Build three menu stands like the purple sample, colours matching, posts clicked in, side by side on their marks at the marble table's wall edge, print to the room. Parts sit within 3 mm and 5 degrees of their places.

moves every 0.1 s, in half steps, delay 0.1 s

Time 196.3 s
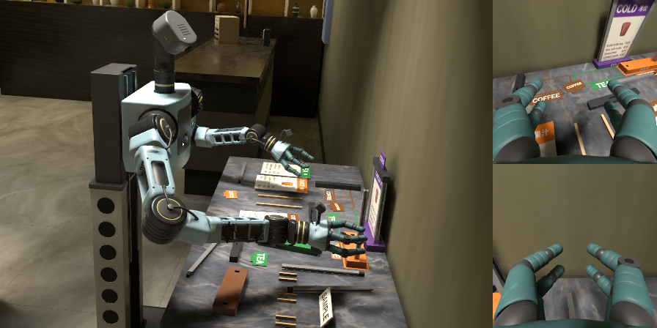C519 R588652544599503488488499401033t518475630i519525631m481525631r481475631e465634523 L570658697584541464461500408092t519554631i519446631m481447632r481554631e456648746

B536484501
B524490500
B510496499
hold
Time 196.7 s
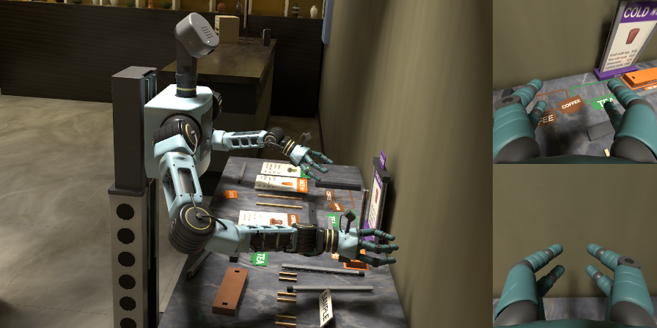C519 R601653536599503488488499401033t518475630i519525631m481525631r481475631e475634517 L583658690584541464461500408092t519554631i519446631m481447632r481554631e466648740

hold
hold
hold
hold
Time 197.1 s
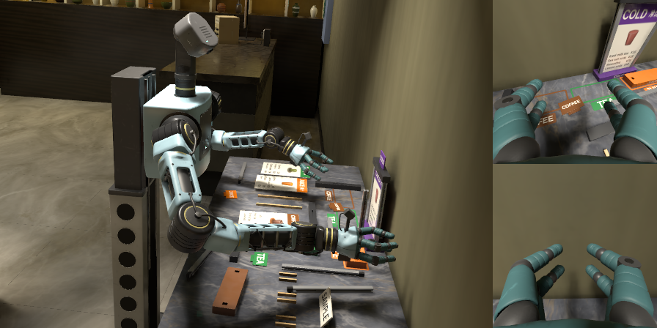C519 R599652537599503488488499401033t518475630i519525631m481525631r481475631e475634517 L581657691584540464461500408092t519554631i519446631m481447632r481554631e466648740

hold
hold
hold
hold
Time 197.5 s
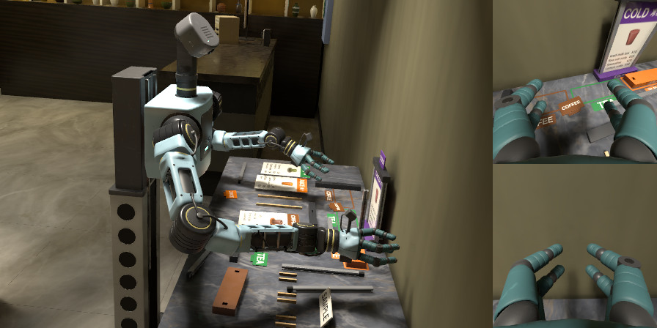C519 R600652537599503488488499401033t518475630i519525631m481525631r481475631e475634517 L582657690584541464461500408092t519554631i519446631m481447632r481554631e466648740

hold
L490488501490500510500t500489500i500510500m500509499r500489500
L481474501478498522500t500488500i500511500m500510499r500487500
L469456501466496540500t500488500i500511500m500510500r500488500
L463442497457496552500t500488500i500511500m500512500r500488500
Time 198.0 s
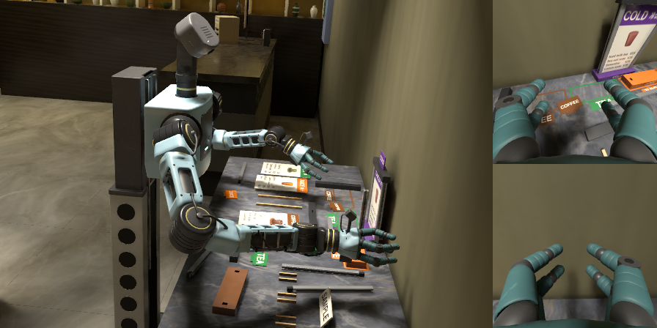C519 R600652537599503488488499401033t518475630i519525631m481525631r481475631e475634517 L580656691582544462462491408075t519544631i519454631m481454631r481545631e467647742

L459430491454496561500t500488500i500511500m500512500r500488500
L457424483455494569500t500488500i500511500m500512500r500488500
L457416474459494573500t500488500i500512500m500512500r500488500
L461412464464494576500t500488500i500512500m500512500r500488500
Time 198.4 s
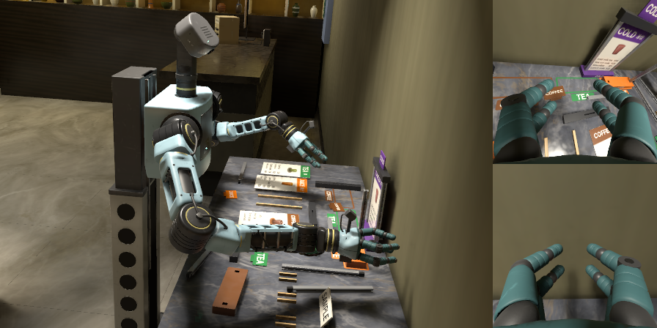C519 R600652537599503488488499401033t518475630i519525631m481525631r481475631e475634517 L574646689566557452473459413049t519531631i519465631m481466631r481533631e475641746

L463412456471494576500t500495500i500512500m500512500r500488500
L468414450477492574500t500494500i500506500m500506500r500495500
L472418448483490571500i500506500m500506500r500495500
L478422442490488568500t500495499i500506499m500505499r500495499e623444477
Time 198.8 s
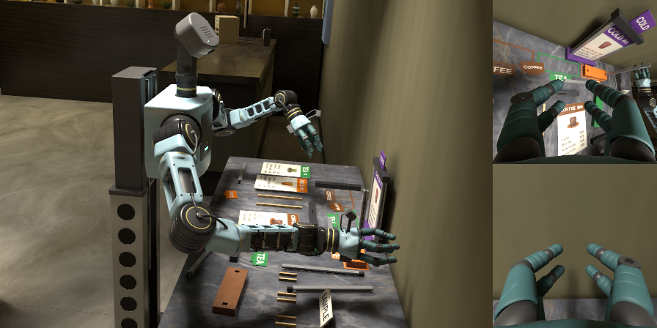C519 R600652537599503488488499401033t518475630i519525631m481525631r481475631e475634517 L569633681542571444497439421028t519521631i519477632m481478631r481522631e492629750

L484428431496486569500t500489496i500518494m500517494r500483494e640462443
L492434415502484570500t500500499i500502500m500501500r500499500
L503448396510478572500t500503501e653458396
L513468383519472568500e638436394
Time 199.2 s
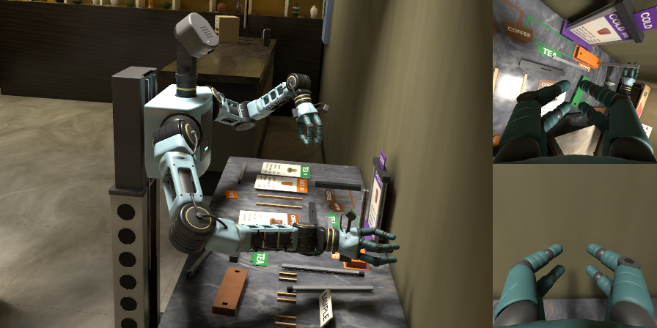C519 R600652537599503487487499401033t518475630i519525631m481525631r481475631e475634517 L566623671517581444527441424013t519515629i519486629m481486629r481513629e514623740

L526504380527460561500e616426396
L539542386534450549500e589434403
L549584404538438535500i500499500e566458411
L554614420539432524500
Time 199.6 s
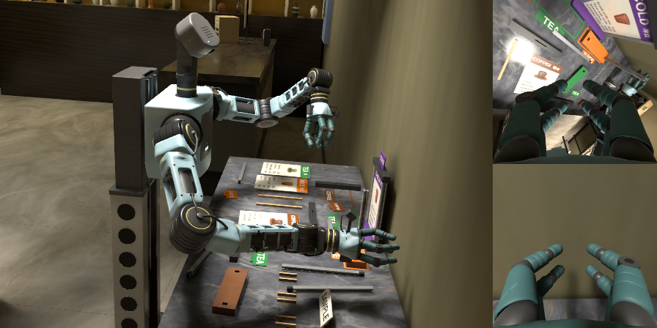C519 R600652537599503487487499401033t518475630i519525631m481525631r481475631e475634517 L570624653498591458558467426022t519519631i519481631m481481631r481519631e530613724

L555636439538428514500
L552646453539426508500
L545648465538426505500
L535644474536426504500
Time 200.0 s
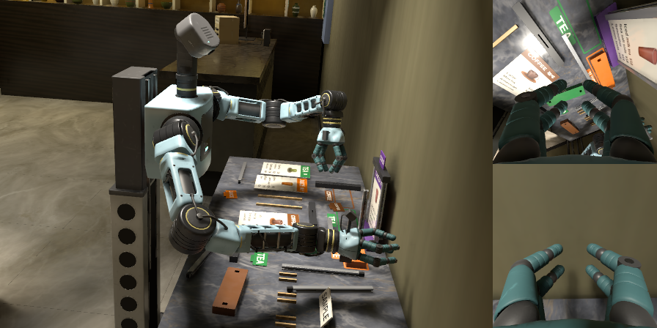C519 R600652537599503488488499401033t518475630i519525631m481525631r481475631e475634517 L578645643500598479585489449022t519519631i519481631m481481631r481519631e535615712

L524622481529434505500
L516596488523446504500
L509566492516460504500
L505544496510472503500
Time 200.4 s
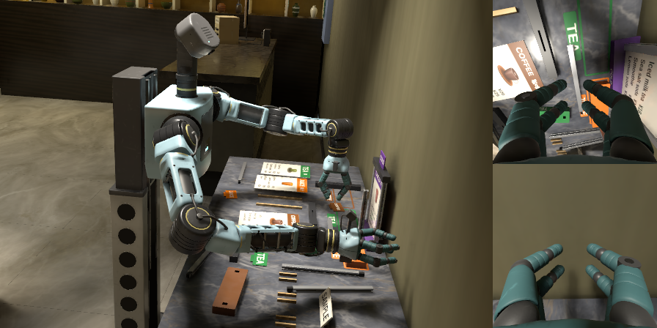C519 R600652537599503488488499401033t518475630i519525631m481525631r481475631e475634517 L583663640501600496598498479022t519519631i519481631m481481631r481519631e536619702

L501526498506484501500
hold
hold
L497502501500498500500
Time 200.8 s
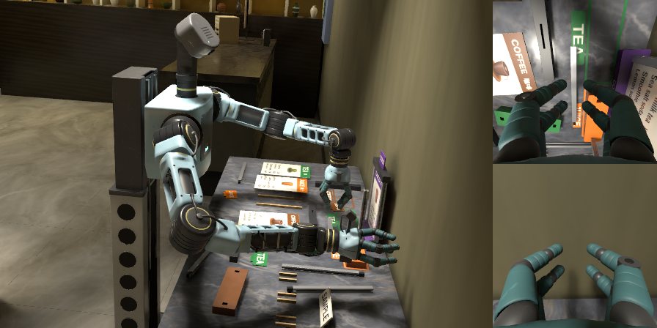C519 R600652537599503488488499401033t518475630i519525631m481525631r481475631e475634517 L583668640500600500599500489022t519519631i519481631m481481631r481519631e536620700

hold
hold
hold
L498528503
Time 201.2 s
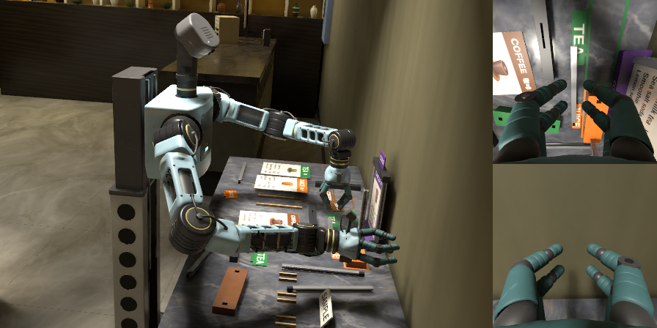C519 R600652537599503488488499401033t518475630i519525631m481525631r481475631e475634517 L583668640500600500599500489022t519519631i519481631m481481631r481519631e536620700

L494558506
L493584508
L495590509498498499500
L495584509
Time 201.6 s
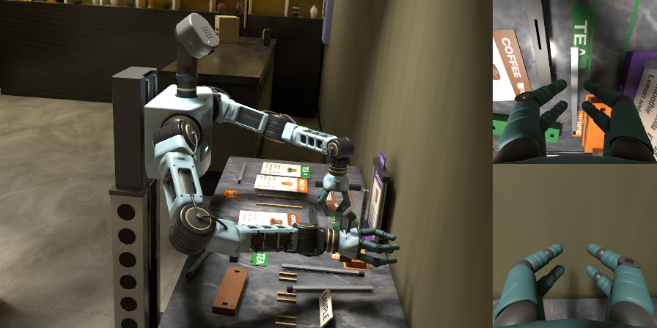C519 R600652537599503488488499401033t518475630i519525631m481525631r481475631e475634517 L583678640500600500599500489022t519519631i519481631m481481631r481519631e535624700

L495572504
L496552503
L496536503
hold
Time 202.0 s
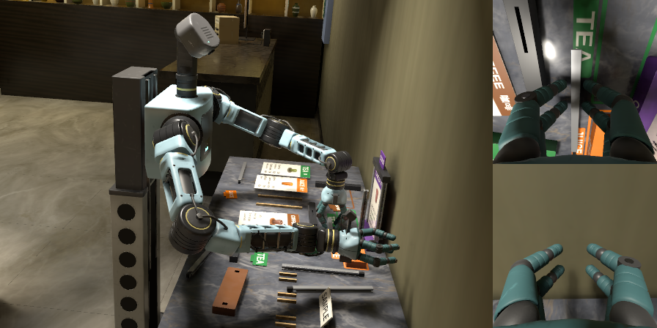C519 R600652537599503488488499401033t518475630i519525631m481525631r481475631e475634517 L582688641500600500600500490022t519519631i519481631m481481631r481519631e533627700

hold
L499502502
Lt500495500i500505500m500505500r500495500
hold
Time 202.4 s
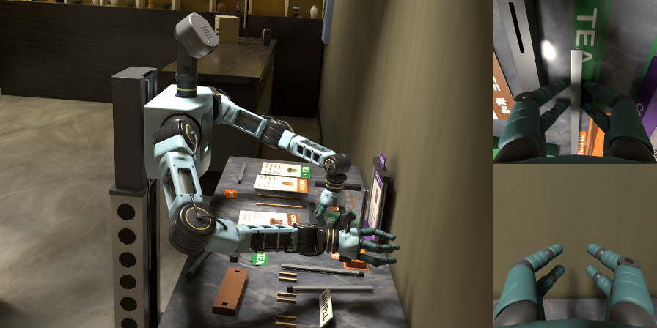C519 R600652537599503488488499401033t518475630i519525631m481525631r481475631e475634517 L582689641500600500600500490022t519519631i519481631m481481631r481518631e533628699

Lt500495500m500505500
Lt500495500i500505500m500505500r500495500
Lt500495500i500506500m500505500r500495500
Lt500495500m500501500r500499500
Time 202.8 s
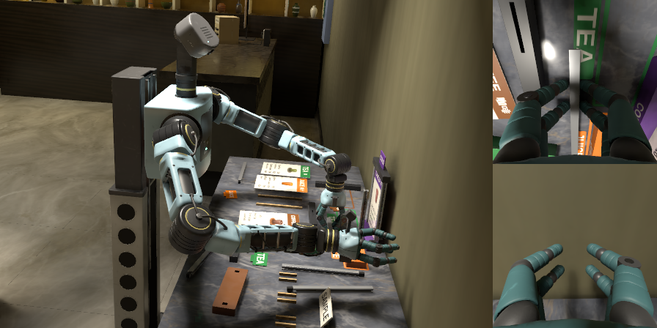C519 R600652537599503488488499401033t518475630i519525631m481525631r481475631e475634517 L582689640500600500600500490012t519513631i519485632m481486632r481513631e533628699

Lt500499499i500502499m500502499r500499499
Lt500486493i500522489m500523489r500478489
Lt500474484i500539473m500540472r500461473
Lt500466476i500548458m500548457r500453458
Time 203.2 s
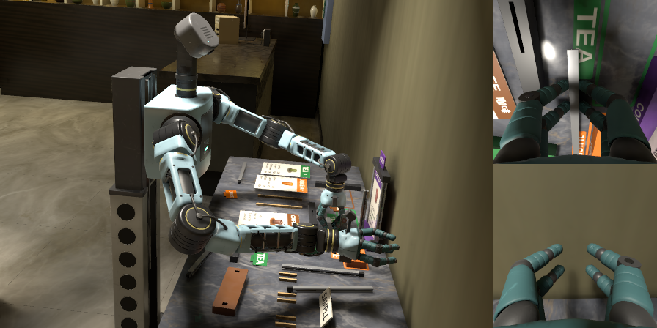C519 R600652537599503488488499401033t518475630i519525631m481525631r481475631e475634517 L582689640500600500600500490008t519510630i519486631m481488631r481511630e533628699

L498496503t500468477
L498486503r500455459
L499468502t500469478i500546459
L499444502
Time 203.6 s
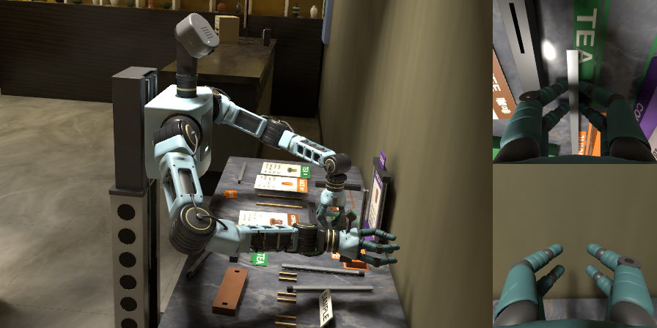C519 R600652537599503488488499401033t518475630i519525631m481525631r481475631e475634517 L582688641500600500600500490006t519509629i519487630m481488631r481510630e533627700

L499440502
L499456502
L499476502
L499490502
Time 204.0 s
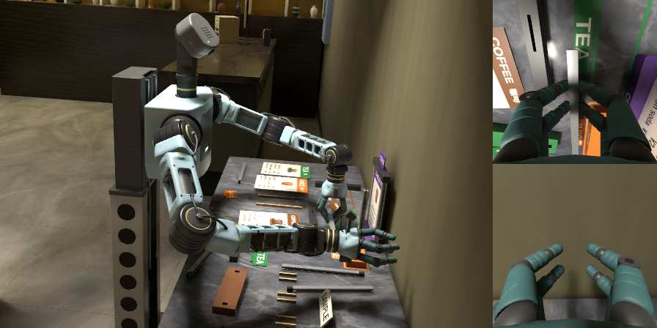C519 R600652537599503488488499401033t518475630i519525631m481525631r481475631e475634517 L582681641500600500600500490006t519509629i519487630m481488631r481510630e534625701

hold
hold
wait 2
L499468502
L500436500
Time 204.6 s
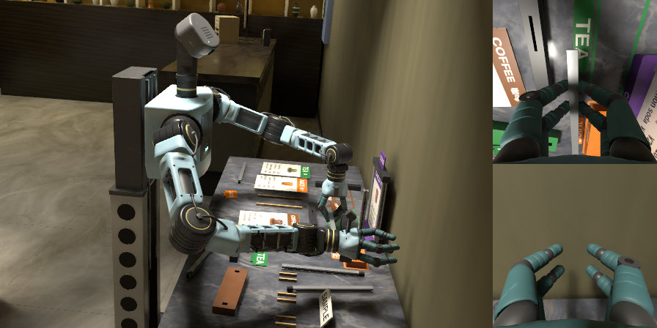C519 R600652537599503488488499401033t518475630i519525631m481525631r481475631e475634517 L582680641500600500600500490006t519509629i519487630m481488631r481510630e534624701

L498412499t500470479m500547457
L497412501
L497436501
L497462501
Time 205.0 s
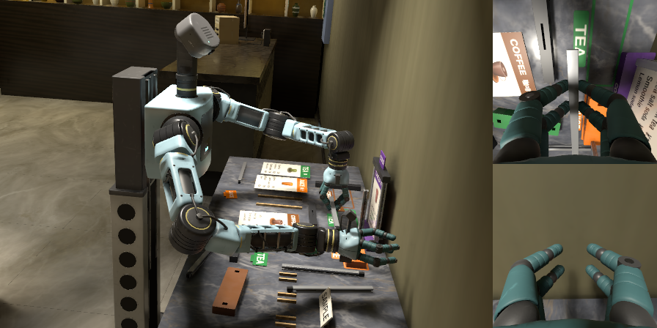C519 R600652537599503488488499401033t518475630i519525631m481525631r481475631e475634517 L583667640500600500600500490006t519509629i519487630m481488631r481510630e536619701

hold
hold
hold
hold
B499499500
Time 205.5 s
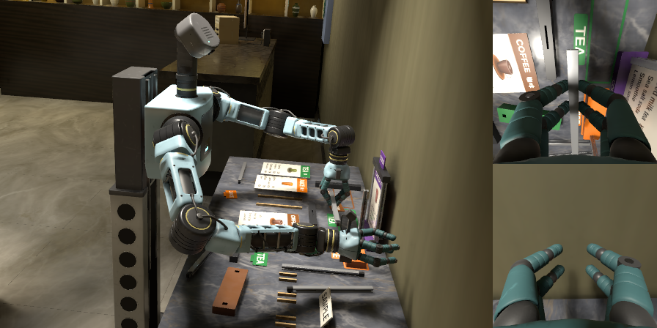C519 R600652537599503488488499401033t518475630i519525631m481525631r481475631e475634517 L582665640500600500600500490006t519509629i519487630m481488631r481510630e536619701

B493494500
B483483500
B472472500
B465464501
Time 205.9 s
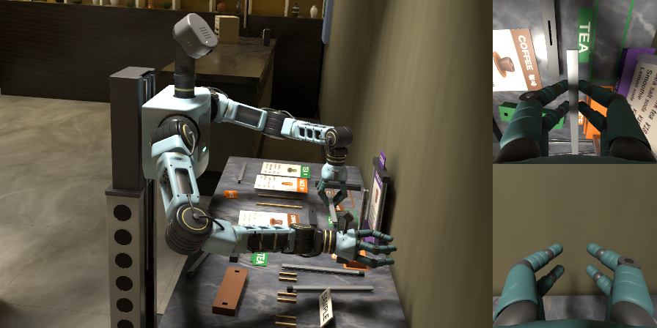C519 R594652533599503488488499401033t518475630i519525631m481525631r481475631e468634511 L576666636500600499600500490006t519509629i519487630m481488631r481510630e529619696

B463462501
B466466500
B475475500
B487487500
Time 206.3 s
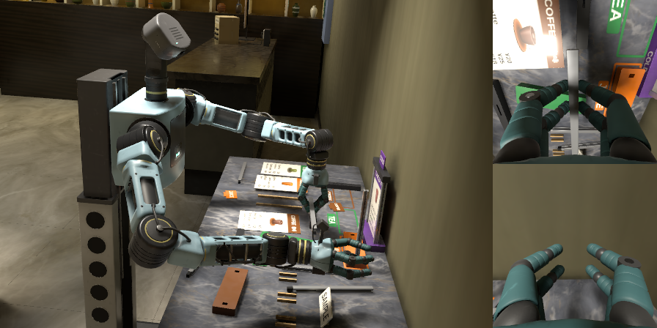C519 R577652518599502488488499401033t518475630i519525631m481525631r481475631e454634499 L560665622500600500600500490006t519509629i519487630m481488631r481510630e514619684

Lt500470480
hold
hold
hold
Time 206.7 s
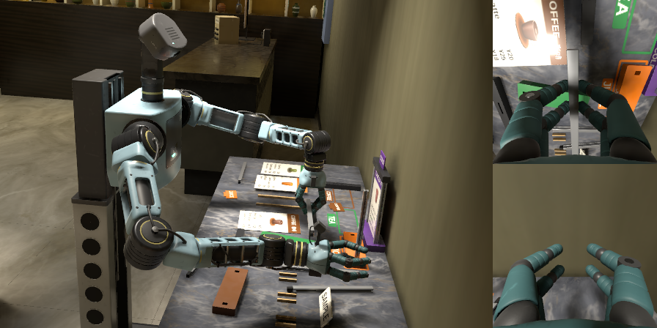C519 R578653519599503488488499401033t518475630i519525631m481525631r481475631e453634499 L561666623500600499600500490006t519509629i519487630m481488631r481510630e513619683

hold
hold
hold
hold
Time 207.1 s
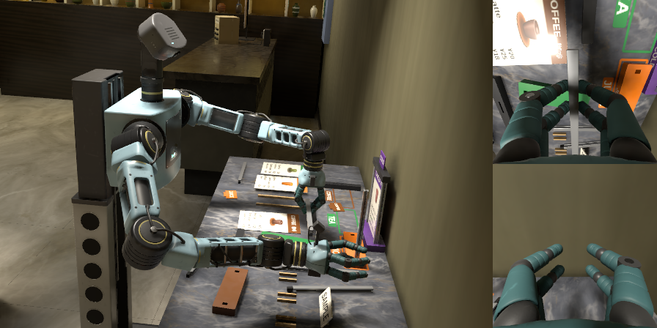C519 R577652519599503488488499401033t518475630i519525631m481525631r481475631e453634499 L560665622500600500600500490006t519509629i519487630m481488631r481510630e513619683

hold
hold
L495504502488492505500
L493510501476482510500
L493518501460468514500
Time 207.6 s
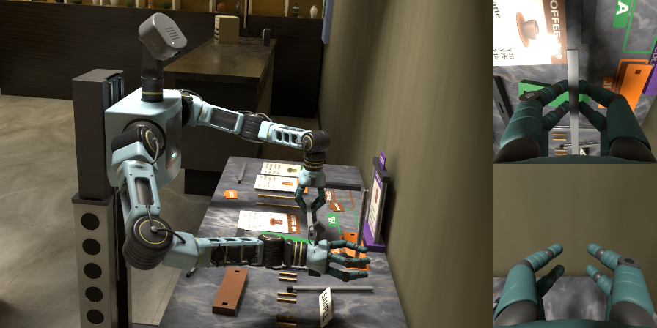C519 R577652519599503488488499401033t518475630i519525631m481525631r481475631e453634499 L560665622499600497600501492006t519509629i519487630m481488631r481510630e513620684

L492524502450458520500t499471481m500547456
L494522506444450521500
L495516509442448525500
L499510513444444526500
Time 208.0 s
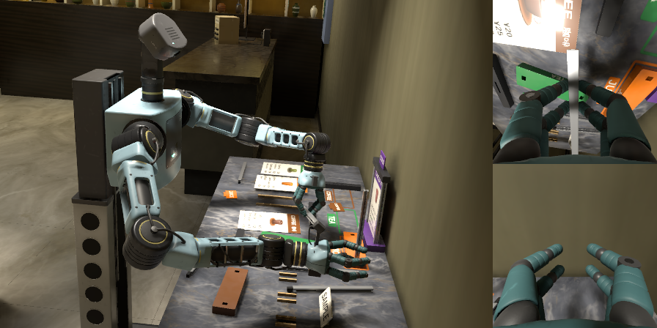C519 R577652519599503488488499401033t518475630i519525631m481525631r481475631e453634499 L558669621492595471599512512006t518509629i519487630m481488631r481510630e508627693

L502504517446442527500
L504500521448440528500
L505494524451440530500
L507490525453442531500
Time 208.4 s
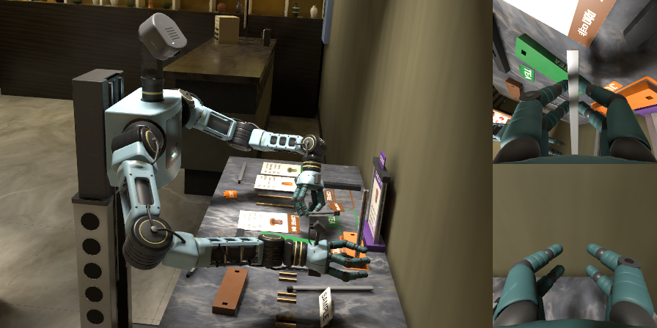C519 R577652519599503488488499401033t518475630i519525631m481525631r481475631e453634499 L559670623493582443588532536006t518509629i519487630m481488631r481510630e501633701

L508486527454442534500
L510484526453442535500
L509480525453442538500
L507478525454444541500
